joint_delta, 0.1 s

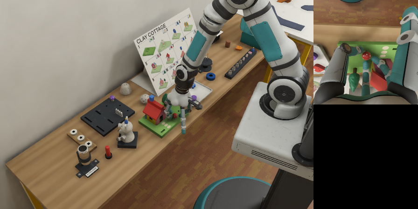R joints 1 30 132 19 11 -44, 464 6 43, 13 6 -99, 90 41 14, 32, tips 0 -24 146, 107 -35 134, 15 20 147, -14 19 147, -105 -34 136. Torso joints 712. Base. Camera 82 937 1083, 33 -64 -70, -89 -46 0

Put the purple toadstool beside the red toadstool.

R501454505450539552504t500497500i505498496m501501500r498502500l494498494 B500500500
